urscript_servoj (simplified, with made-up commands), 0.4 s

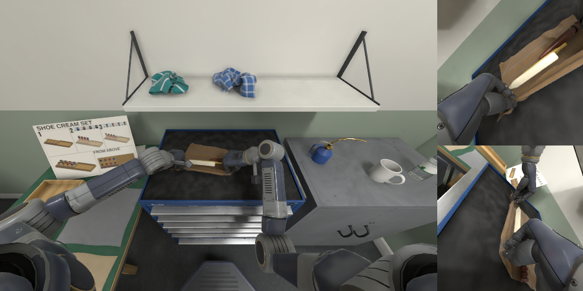R joints -21 26 21 92 31 -95 -69, 497 -46 989, 17 9 -98, 25 96 13, 0, tips 15 38 125, 22 50 126, 4 50 127, -13 47 122, -27 49 109. L joints 56 64 -96 105 35 -63 48, 515 175 987, 4 0 -100, -99 14 -4, 0, tips 17 -46 125, 22 -59 127, 3 -46 125, -12 -47 122, -28 -49 109. Torso joints 686. Base. Head 0 46. Camera 115 1 1549, 70 0 -72, 0 -100 0
right: servoj([-0.3699, 0.4554, 0.3709, 1.6136, 0.5440, -1.6532, -1.1976])
right: rq_move(255)
right: set_thumb([0.015, 0.038, 0.125])
right: set_index([0.022, 0.050, 0.126])
right: set_middle([0.004, 0.050, 0.127])
right: set_ring([-0.013, 0.047, 0.122])
right: set_little([-0.027, 0.049, 0.109])
left: servoj([0.9818, 1.1162, -1.6802, 1.8256, 0.6096, -1.0920, 0.8441])
left: rq_move(255)
left: set_thumb([0.017, -0.046, 0.125])
left: set_index([0.022, -0.059, 0.127])
left: set_middle([0.003, -0.046, 0.125])
left: set_ring([-0.012, -0.047, 0.122])
left: set_little([-0.028, -0.049, 0.109])
set_torso([0.686])
set_base([0.000, 0.000, 0.0000])
set_head([0.0017, 0.7980])

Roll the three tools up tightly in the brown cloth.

right: servoj([-0.3575, 0.4809, 0.3610, 1.5658, 0.5246, -1.6581, -1.2192])
right: set_thumb([0.017, 0.059, 0.117])
right: set_index([0.020, 0.038, 0.121])
right: set_middle([0.005, 0.043, 0.123])
right: set_little([-0.028, 0.049, 0.109])
left: servoj([0.9734, 1.1178, -1.6739, 1.8012, 0.6242, -1.0823, 0.8296])
left: set_thumb([0.017, -0.065, 0.117])
left: set_index([0.020, -0.045, 0.122])
left: set_middle([0.004, -0.042, 0.123])
left: set_little([-0.028, -0.050, 0.109])
